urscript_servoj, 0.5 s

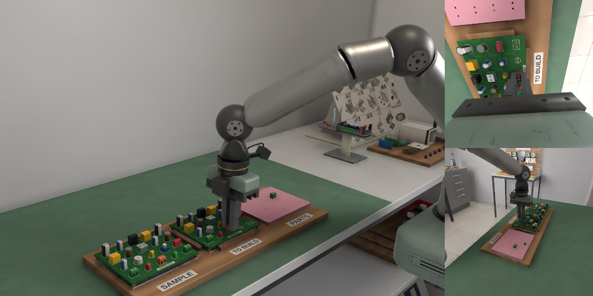R joints -74 43 -24 81 20 59 135, 352 517 906, 0 1 -100, -100 -1 0, 9. Torso joints 478. Camera -306 1200 1397, 67 -67 -32, -70 -72 3
servoj([-1.2972, 0.7576, -0.4268, 1.4172, 0.3412, 1.0349, 2.3649])
rq_move(234)
set_torso([0.478])

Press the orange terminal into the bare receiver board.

servoj([-1.2924, 0.7772, -0.4198, 1.4228, 0.3482, 1.0115, 2.3597])
rq_move(255)
